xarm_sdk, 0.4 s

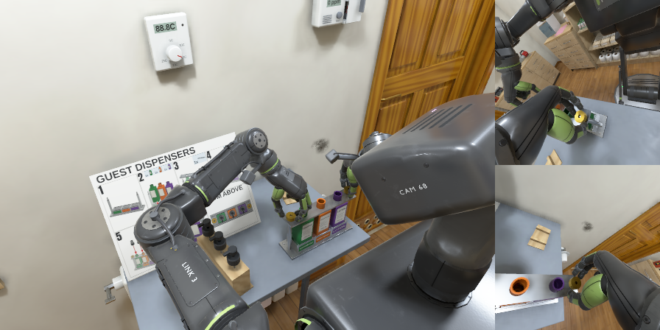R 405 -273 1045, -1 1 -100, 87 -50 -1, 30, tips 15 24 124, 23 69 125, 6 69 125, -10 40 66, -22 39 59. L 406 -66 1048, 0 1 -100, 70 71 0, 25, tips 19 -28 124, 25 -70 125, 4 -66 124, -10 -41 57, -22 -41 52. Base. Camera -63 295 1625, 73 -37 -58, -48 -87 -4
right.set_servo_cartesian([404.5, -273.3, 1045.2, -179.4, -0.4, 60.0])
right.set_gripper_position(269)
right.move_thumb(14.7, 23.8, 124.2)
right.move_index(23.2, 69.0, 124.9)
right.move_middle(6.0, 69.5, 125.1)
right.move_ring(-9.7, 39.9, 66.1)
right.move_little(-21.6, 39.5, 59.2)
left.set_servo_cartesian([406.2, -66.1, 1047.8, 179.8, -0.5, 135.5])
left.set_gripper_position(221)
left.move_thumb(18.6, -28.1, 123.6)
left.move_index(24.6, -70.2, 125.2)
left.move_middle(3.9, -66.0, 123.6)
left.move_ring(-9.8, -40.8, 57.1)
left.move_little(-22.2, -40.6, 52.0)
base.move(0.0, 0.0, 0.0)

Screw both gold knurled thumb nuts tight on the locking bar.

right.set_servo_cartesian([402.0, -273.7, 1051.0, -179.8, -0.9, 102.4])
right.set_gripper_position(272)
right.move_thumb(13.9, 24.2, 124.3)
right.move_index(23.2, 68.6, 124.9)
right.move_middle(6.2, 69.0, 125.3)
right.move_ring(-9.7, 39.9, 66.2)
right.move_little(-21.5, 39.5, 59.3)
left.set_servo_cartesian([402.7, -65.6, 1052.0, 179.3, -0.2, 176.3])
left.set_gripper_position(216)
left.move_thumb(18.8, -28.7, 123.2)
left.move_index(25.3, -70.5, 125.3)
left.move_middle(4.4, -65.2, 123.9)
left.move_ring(-10.2, -40.6, 57.4)
left.move_little(-21.8, -40.3, 52.3)
base.move(0.1, -0.1, 0.0)
